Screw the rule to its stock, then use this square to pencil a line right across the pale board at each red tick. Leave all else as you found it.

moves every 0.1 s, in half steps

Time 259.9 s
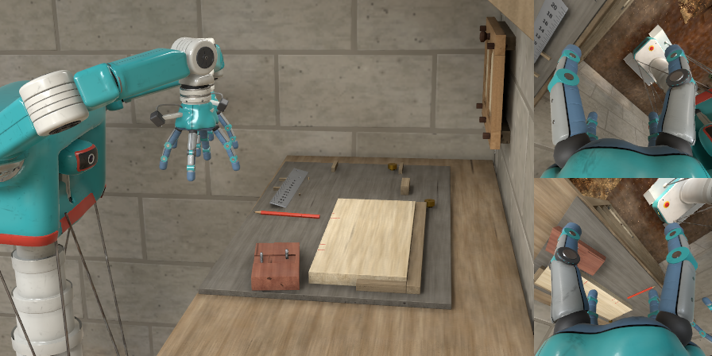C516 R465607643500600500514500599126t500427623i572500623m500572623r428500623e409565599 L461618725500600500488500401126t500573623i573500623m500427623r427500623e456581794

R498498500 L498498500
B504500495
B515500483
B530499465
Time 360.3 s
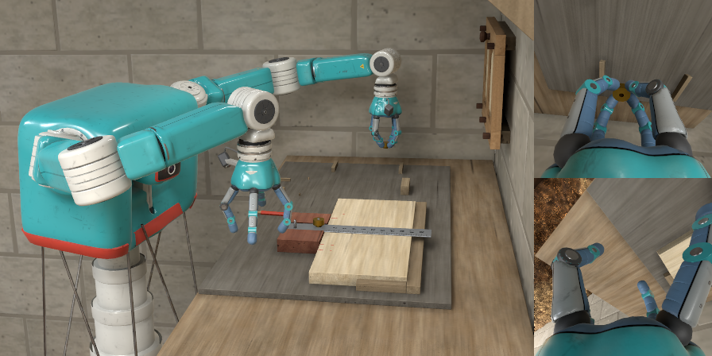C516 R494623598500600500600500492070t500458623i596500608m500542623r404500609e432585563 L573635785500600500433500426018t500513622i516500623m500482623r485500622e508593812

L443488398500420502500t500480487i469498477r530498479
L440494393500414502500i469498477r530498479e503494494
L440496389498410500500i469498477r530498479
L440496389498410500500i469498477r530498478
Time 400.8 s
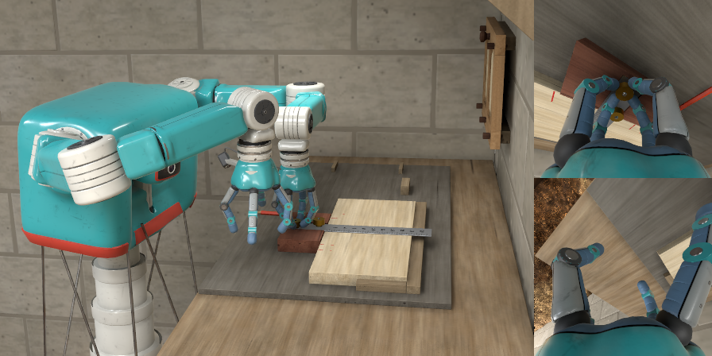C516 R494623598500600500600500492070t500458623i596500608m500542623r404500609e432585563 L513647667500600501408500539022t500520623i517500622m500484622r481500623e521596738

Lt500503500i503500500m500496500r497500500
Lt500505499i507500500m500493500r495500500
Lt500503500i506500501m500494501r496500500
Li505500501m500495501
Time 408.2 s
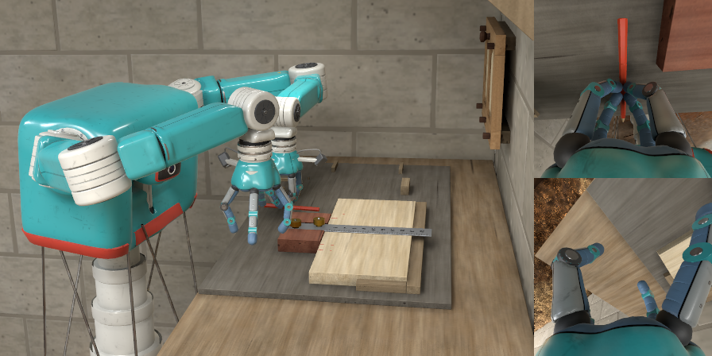C516 R494624598500600500600500492070t500458623i596500608m500542623r404500609e432585563 L507647704501600501548500413006t500510623i510500623m500490623r489500622e524591774

L498418500t500493496i490500495m501510495r508500496
L500414500498500500500t500492496i489500494m501511494r509500495
L508416497494502499500t500492495i487500493m501512493r511500494
L536430485477508491500t500491495i486500492m501514492r512500493
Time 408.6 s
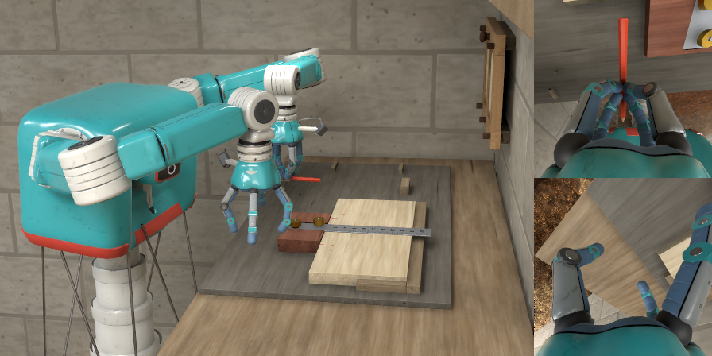C516 R494623598501600500600500492070t500458623i596500608m500542623r404500609e432585563 L509629703502600496547496412005t500509622i510500623m500490623r490500622e522582775

L569448471456514483500i485500491m501515492r513500492e489498554
L592472462441518477500t500490494i483500490m501516490r514500491e488526568
L604488459434520472500i482500489m501517489r516500490e487546572
L607496456434520470500t500489493i481500488m501518488r517500489e488558568
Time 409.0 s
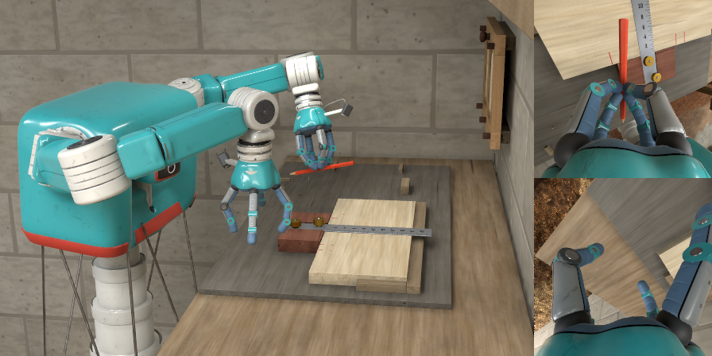C516 R494624598500600500600500492070t500458623i596500608m500542623r404500609e432585563 L530624694516587453531451418005t500509622i510500623m500490622r490500622e520586788

L607496454433518468500t500488493i480500487m501519488r518500489
L601498457437514466500t500487492i479500486m501520487r519500488
L592498462441512467500t500486492i478500485m501521486r520500487
L567498469455510476500t500486491i477500484m501522485r521500486
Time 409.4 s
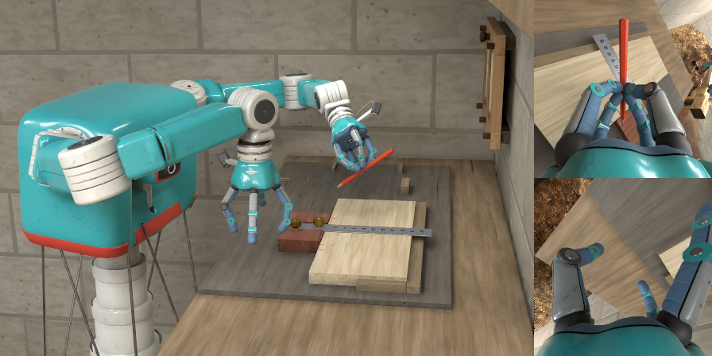C516 R494623598501600500600500492070t500458623i596500608m500542623r404500609e432585563 L551623685526554420507416446004t500508622i510500623m500490622r490500622e518601796

L544498480470506484500t500485491i476500483m501523484r522500485
L523498489485502492500t500484490i475500482m501524483r523500484
L506498497496500497500t500483489i474500481m501525482r524500483
Lt500483488i473500479m501526480r525500481
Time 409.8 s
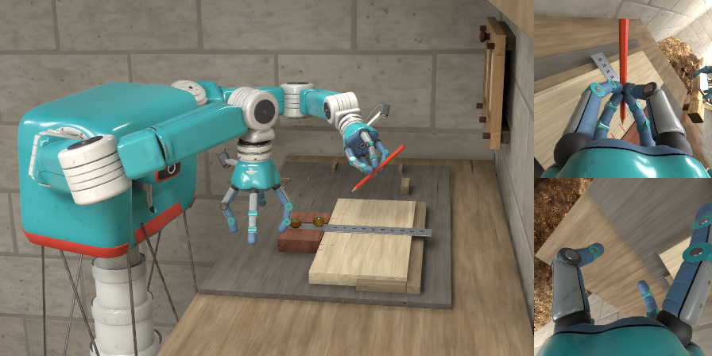C516 R494623598501600500600500492070t500458623i596500608m500542623r404500609e432585563 L556623683527544415501411454004t500508622i509500623m500490622r490500622e518607796

Lt500482487i472500478m501527479r526500480
Ri500500501 Li471500477m501528478r527500479
Rt500495501i497500503m500504501r503500502 Lt500481487i470500476m501529478r527500478
Rt500485502i489500508m500514502r510500507 Lt500480486i469500474m501530476r528500477
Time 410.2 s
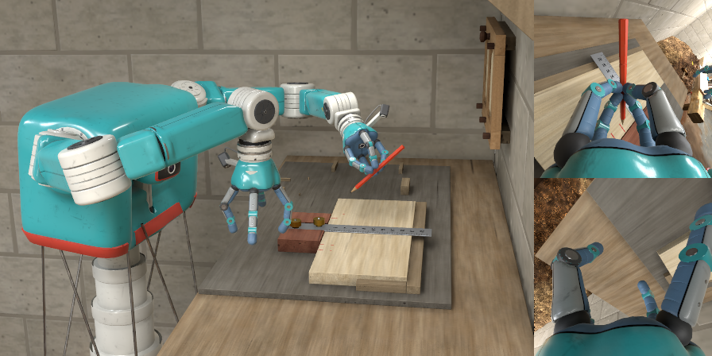C516 R494623598500600500600500492075t500455624i595500610m500544624r406500610e432585563 L556623683527544415501411454004t500508622i509500623m500491622r490500622e518607796

Rt500478502i482500513m500524501r518500512 Lt500480485i469500473m501531475r529500476
Rt500476499i480500512m500526499r519500512 Lt500479485i468500472m501531474r530500475
Lt500478484i467500471m501532473r531500473
Rt500491498m500509498r508500504 Lt500478483i466500469m501533471r532500472
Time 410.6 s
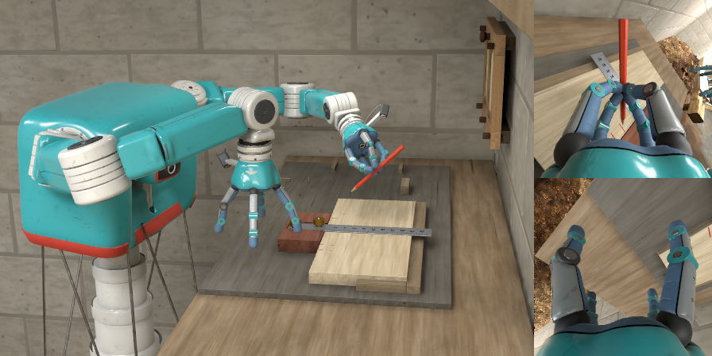C516 R494623598500600500600500492126t500430624i575500623m500571624r425500622e432585563 L556623683527544415501411454004t500508622i509500623m500491622r491500622e518607796

Lt500477482i465500468m501534470r532500470
hold
R499498504t500504500i495500500m500496500r505500500 Lt500476481i464500466m501535468r534500468
R505500524500502500500t500512500i488500500m500488500r512500500 Li464500465m501535467r534500467
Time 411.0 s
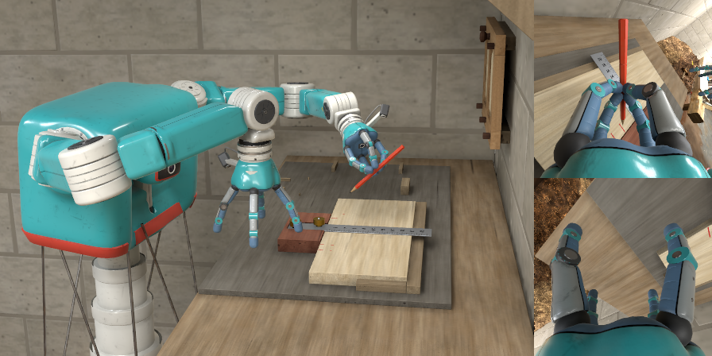C516 R494624599500600500600500491126t500430624i570500624m500570624r430500624e432585563 L556623683527544415501411454004t500508622i509500623m500491622r491500622e518607796

R510504547500504500500i489500500r511500500 Lt500475479i463500463m501536465r535500465
R517510574500508500500t500509499i490500499m500490499r510500499 Lt500474479i463500462m501537464
R524514596500510500500t500506499i489500499m500490499r510500499 Li462500461m501537464r536500464
R528516607500512500500t500506500i489500500m500490500r511500500
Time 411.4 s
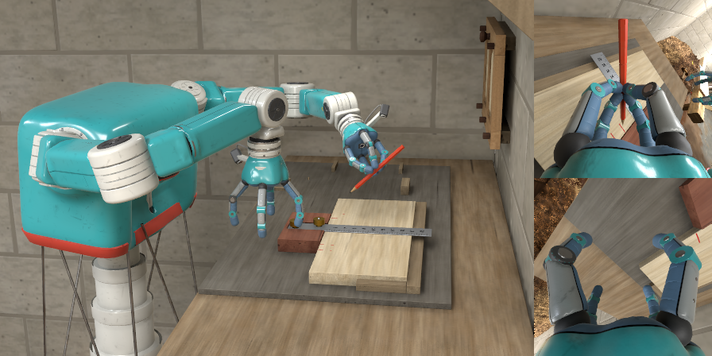C516 R499627616500600500599500486099t500442623i555500623m500555623r444500623e442587569 L556623683527544415501411454003t500508622i509500622m500491622r491500622e518607796

R530516613500512500500t500506500i488500500m500489500r512500500
R531516615500512500500t500506500i487500500m500488500r512500500
R529516615500512498500t500507500i488500500m500489500r512500500
R529516615500512498500t500508500i488500500m500488500r512500500
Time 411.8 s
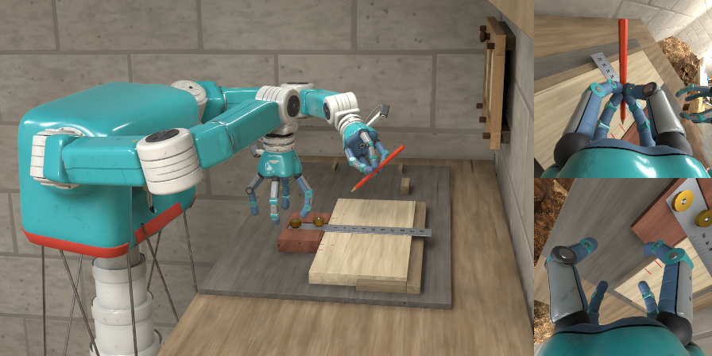C516 R506631641500600500597499476079t500450623i541500623m500542623r458500623e459588584 L556623683527544415501411454003t500508622i509500622m500491622r491500622e518607796

R528516613500510500500t500509500i493500500m500489500r511500500
R528516607500510500500t500509500i495500500m500495500r505500500
R524516596500510500500t500511500i496500500m500495500r504500500
R515516567t500503500i494500499m500494499r506500499
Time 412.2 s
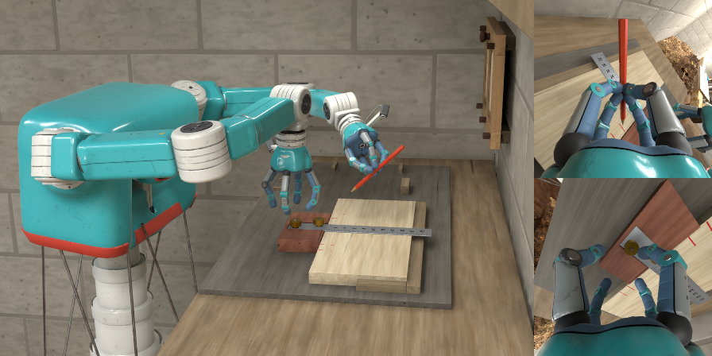C516 R511635663500600499595500469059t500462623i534500623m500534623r466500623e470589602 L556623683527544415501411454003t500508622i509500622m500491622r491500622e518607796

R507518537502504498500t500513497i478500493m500477493r522500493
R502514514t500503500i499500500m500498500r502500500
R501508504t500513497i488500496m500488496r512500496
Rt500499501i510500503m500511503r489500503
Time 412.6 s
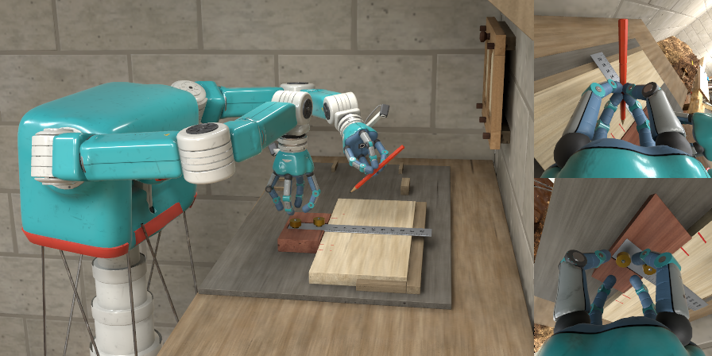C516 R512638666501600500595499468037t500472622i523500620m500522621r478500620e472591606 L556623683527544415501411454003t500508622i509500622m500491622r491500622e518607796

Rm500509502r491500502
hold
hold
R500514498t500504500i496500500m500496500r504500500 Lm501537464
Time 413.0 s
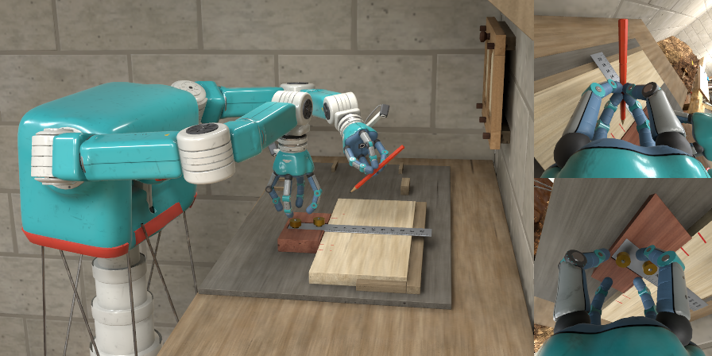C516 R512638666501600500595499468051t500468623i532500623m500532623r468500623e472591606 L556623683527544415501411454003t500508622i509500623m500491622r491500622e518607796

R499530496t500512500i488500500m500488500r512500500 Li462499460m501537464r536499463
R500534498i488500500m500488500 Lt501475480m501537464r536499463
R498524500t500512500i488500500m500488500r512500500 Lt501475480i462499460m501537464r536499463
R498512500t500504499i494500498m500493498r506500498 Lt501475480i462499460m501537464r536499463
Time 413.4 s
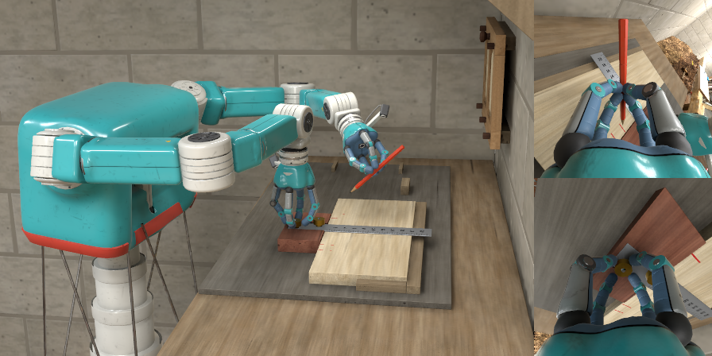C516 R513645666501600500595499468024t500481623i519500623m500519623r481500623e472595606 L556623683527544415501411454003t500508622i509500622m500491622r491500622e518607796

R498502500t500514494i479500490m500479490r520500490 Lt501475480i462499460m501537464r536499463
Rt500501499i498500499m500497499r503500499 Lt501475480i462499460m501537464r536499463
Rt500509496i487500494m500487494r512500495 Lt501475480i462499460m501537464r536499463
Rt500517491i476500486m500476486r523500487 Lt501475480i462499460m501537464r536499463
Rt500521488i470500480m500470480r528500481 Lt501475480i462499460m501537464r536499463
Ri471500481m500472481r527500482 Lt501475480i462499460m501537464r536499463
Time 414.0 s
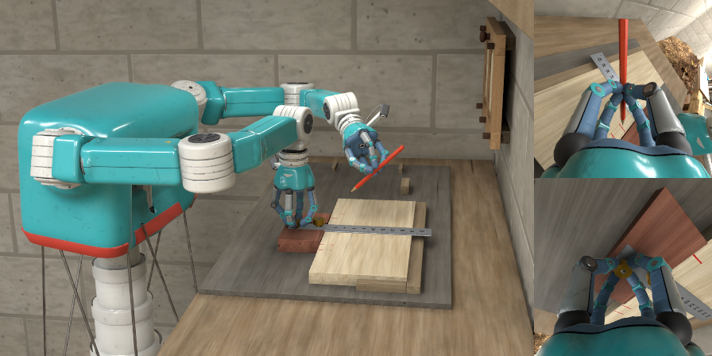C516 R513646666501600500595499468018t500484622i516500622m500516622r485500621e472595606 L556623683527544415501411454003t500508622i509500622m500491622r491500622e518607796

Rt500519489i473500482m500473482r526500483 Lt501475480i462499460m502537464r536499463
Rt500518489i474500483m500474483r525500484 Lt501475480i462499460m502537464r536499463
Ri474500484r524500485 Lt501475480i462499460m502537464r536499463
Rt500517490i475500484m500475484 Lt501475480i462499460m502537464r536499463
Lt501475480i462499460m502537464r536499463
R499496504i475500485 Lt501475480i462499460m502537464r536499463
R502498516 L491492505t501475480i462499460m502537464r536499463
R506498531 L482490514t501475480i462499460m502537464r536499463
R510500547t500519488i473500482m500473481r526500482 L463508529i462499460m502537464r536499463
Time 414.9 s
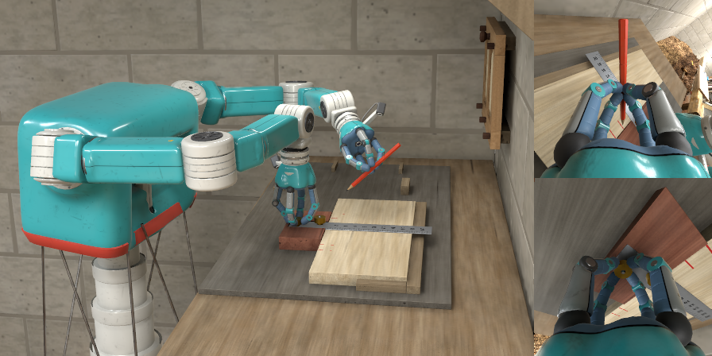C516 R514646670501600500595499468018t500484622i516500622m500516622r485500621e473595609 L553622685527544415501411454003t500508622i509500622m500491622r491500622e517606797

R511500555t500521486i470500479m500470478r529500479 L450530539t501475481i462499460m502537464r536499463
R511502557500500500500t500524484i467500475m500467475r532500475 L463544529t501475481i462499460m502537464r536499463
R513502555 L485544512t501475481i462499460m502537464r536499463e490516515
R510502543 L496530501t501475480i462499459m502537464r536499462
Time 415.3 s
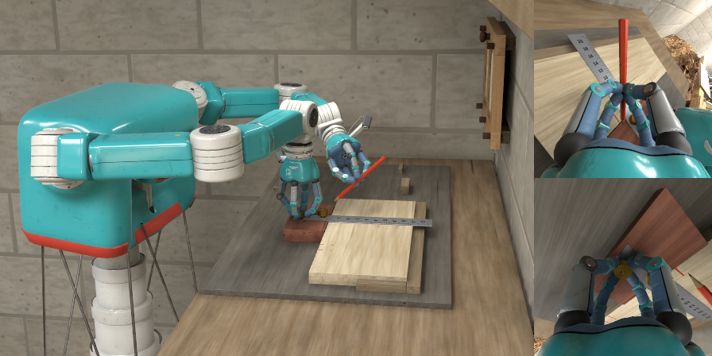C516 R516646681500600500595500468017t500484622i516500622m500515622r485500621e476595620 L547631689527544415501411454003t500508622i509500622m500491622r491500622e513609804

R508502529 L500512500t501475480i462499459m502537464r536499462
R504502518 L500502500t501475480i462499459m502537464r536499462
Lt501475480i462499459m502537464r536499462
Lt501475480i462499459m502537464r536499462
Li462499459m502537464r536499462
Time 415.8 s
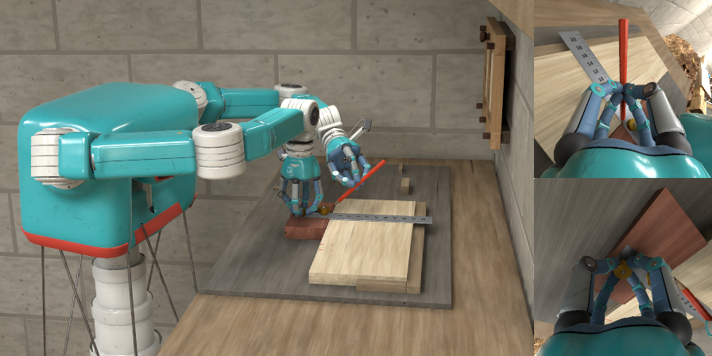C516 R516646684500600500595499468017t500484622i516500622m500515622r485500621e477595624 L547632689527544415501411454003t500508622i509500622m500491622r491500622e513610804

Lt501475481i462499459m502537464r536499462
Lt501475481i462499459m502537464r536499462
Lt501475481i462499459m502537464r536499462
R501502496 Lt501476481i462499459m502537464r536499462
R501502492 Lt501476481i462499459m502537464r536499462
Lt501476481i462499459m502537464r536499462
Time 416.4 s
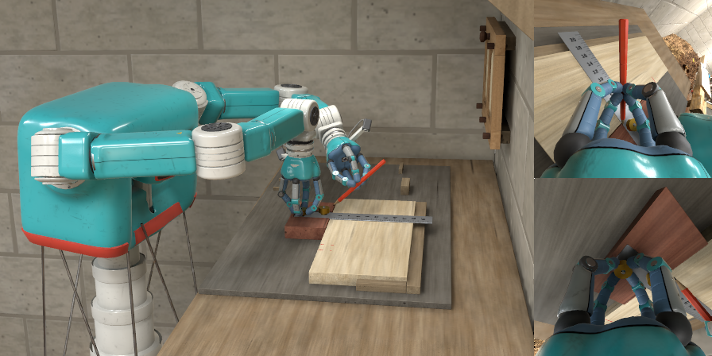C516 R516646684501600500595500468017t500484622i516500622m500515622r485500621e476595624 L547632689527544415501411454003t500508622i509500622m500491622r491500622e513610804

Lt501476481i462499459m502537464r536499462
Lt501476481i462499459m502537464r536499462
Lt501476481i462499459m502537464r536499462
R501502496 Lt501476481i462499459m502537464r536499462
Lt501476481i462499459m502537464r536499462
Lt501476481i462499459m502537464r536499462
Lt501476481i462499459m502537464r536499462
R501502496 Lt501476481i462499459m502537464r536499462
Lt501476481i462499459m502537464r536499462
Lt501476481i462499459m502537464r536499462
Lt501476481i462499459m502537464r536499462
L500500500t501476482i462499459m502537464r536499462
L500506500496496501500t501476482i462499459m502537464r536499462
L500512500494494499500t501476482i462499459m502537464r536499462
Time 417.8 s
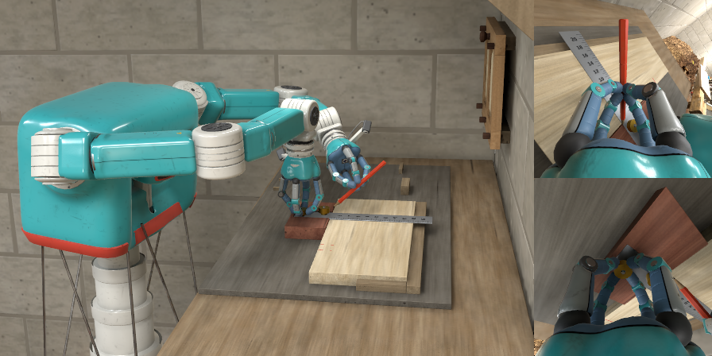C516 R517646684501600500595500468017t500484622i516500622m500515622r485500621e477595624 L547634689529543414502410456003t500508622i509500622m500491622r491500622e513611804

L500514500494494499500t501476482i462499459m502537465r536499462
L500512498496496499500t501476482i462499459m502537465r536499462
L497508494498498500500t501476482i462499459m502537465r536499462
L497506492t501476482i462499458m502537464r536499462
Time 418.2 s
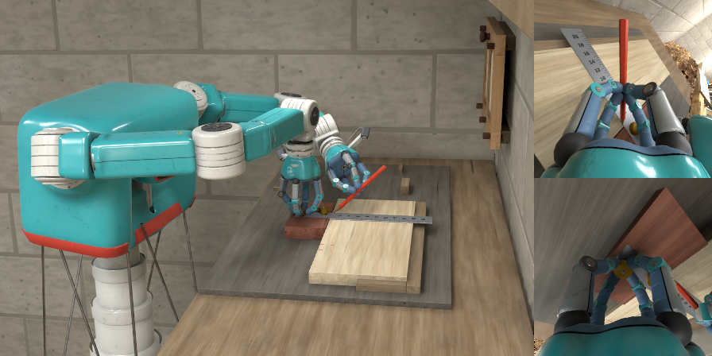C516 R517646684500600500595500468017t500484622i516500622m500515622r485500621e477595624 L547636688531541414502409458003t500508622i509500622m500491622r491500622e512616804

Lt501476482i462499458m502536464r536499462
Lt501476481i462499458m502536464r536499462
Lt501476481i462499458m502536464r536499462
Lt501476482i462499458m502536465r536499462
L504498498t501476482i462499458m502536465r536499462
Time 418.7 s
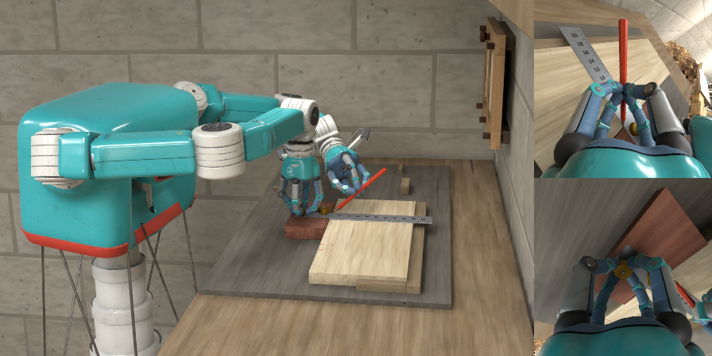C516 R516646684501600500595500468017t500484622i516500622m500515622r485500621e477595624 L547637688531541414502409458003t500508622i509500623m500491622r491500622e512616803

Ri467499476r532499475 L519498494502496498500t501476482i462499458m502536465r536499462
L537498489503494496500t501476482i462499458m502536465r536499462
L549496488505492495500t501476482i462499458m502536465r536499462
L555496487505492495500t501476481i462499458m502536465r536499462e517490472
